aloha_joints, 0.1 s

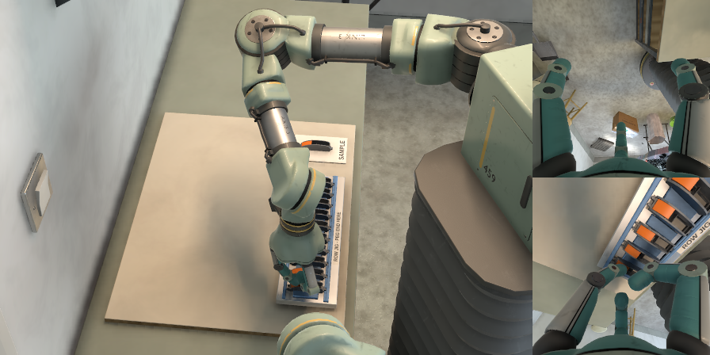R joints 87 36 -114 123 -131 83 90, 383 -152 876, 0 0 -100, -92 40 0, 10, tips 0 1 146, 16 10 109, -16 10 108. L joints 106 48 -97 93 -117 115 -83, 522 293 1105, 0 0 -100, 0 -100 0, 142, tips 0 82 147, 71 -41 147, -71 -41 147. Torso joints 425. Base. Camera 722 750 2113, -21 -67 -71, -95 31 -1
[1.848, 0.830, -1.698, 1.616, -2.049, 2.009, -1.457, 1.00, 0.000, 0.082, 0.147, 0.071, -0.041, 0.147, -0.071, -0.041, 0.147, 1.510, 0.633, -1.994, 2.138, -2.290, 1.440, 1.569, 0.07, 0.000, 0.001, 0.146, 0.016, 0.010, 0.109, -0.016, 0.010, 0.108, 0.425, 0.000, 0.000, 0.000]

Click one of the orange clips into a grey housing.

[1.848, 0.830, -1.698, 1.614, -2.049, 2.009, -1.458, 1.00, 0.000, 0.082, 0.147, 0.071, -0.041, 0.147, -0.071, -0.041, 0.147, 1.490, 0.629, -2.000, 2.124, -2.304, 1.429, 1.570, 0.07, 0.000, 0.000, 0.147, 0.016, 0.009, 0.109, -0.016, 0.010, 0.109, 0.425, 0.000, 0.000, 0.000]
